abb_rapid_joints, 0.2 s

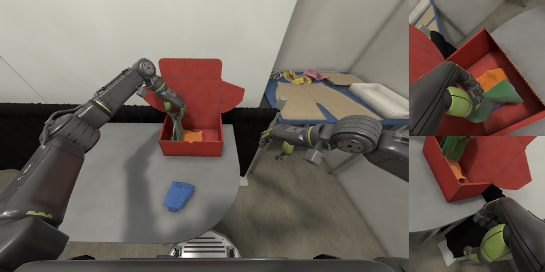R joints 41 80 -38 135 74 -57 18, 389 -238 963, 8 5 -100, 81 57 9, 50, tips 15 14 125, 21 79 125, 4 79 125, -13 80 122, -28 81 110. L joints 79 24 -64 57 97 -87 -60, 578 129 953, -1 11 -99, 2 99 11, 0, tips 16 -44 122, 21 -58 125, 4 -55 124, -12 -51 122, -28 -53 109. Torso joints 393. Base. Head 0 48. Camera 102 -1 1360, 67 0 -74, 0 -100 0
T_ROB_R: MoveAbsJ [40.8,80.5,-38.0,134.6,74.4,-56.7,18.1], vmax, fine, tool0;
T_ROB_R: g_MoveTo 49.6;
T_ROB_R: Set_thumb [14.9,14.5,124.7];
T_ROB_R: Set_index [21.2,78.8,125.5];
T_ROB_R: Set_middle [3.6,79.2,125.4];
T_ROB_R: Set_ring [-12.7,79.9,121.6];
T_ROB_R: Set_little [-27.7,81.3,109.6];
T_ROB_L: MoveAbsJ [79.1,24.4,-64.1,57.5,97.1,-87.2,-59.9], vmax, fine, tool0;
T_ROB_L: g_MoveTo 0.0;
T_ROB_L: Set_thumb [16.1,-44.3,121.7];
T_ROB_L: Set_index [20.7,-58.0,125.5];
T_ROB_L: Set_middle [4.2,-54.8,124.0];
T_ROB_L: Set_ring [-12.3,-51.3,122.1];
T_ROB_L: Set_little [-28.1,-53.3,109.0];
Set_torso [393.3];
Set_base [0.0,0.0,0.0];
Set_head [-0.1,47.9];

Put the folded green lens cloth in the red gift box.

T_ROB_R: g_MoveTo 49.4;
T_ROB_R: Set_thumb [15.0,14.8,124.7];
T_ROB_R: Set_index [21.2,78.3,125.5];
T_ROB_R: Set_middle [3.6,78.6,125.4];
T_ROB_R: Set_ring [-12.7,80.3,121.6];
T_ROB_R: Set_little [-27.7,81.5,109.5];
T_ROB_L: MoveAbsJ [79.0,24.4,-64.2,57.6,96.9,-87.1,-59.7], vmax, fine, tool0;
T_ROB_L: Set_thumb [17.1,-55.7,116.7];
T_ROB_L: Set_index [20.4,-47.6,121.6];
T_ROB_L: Set_middle [4.4,-52.4,122.9];
T_ROB_L: Set_ring [-12.3,-51.9,122.1];
T_ROB_L: Set_little [-28.0,-53.9,109.0];
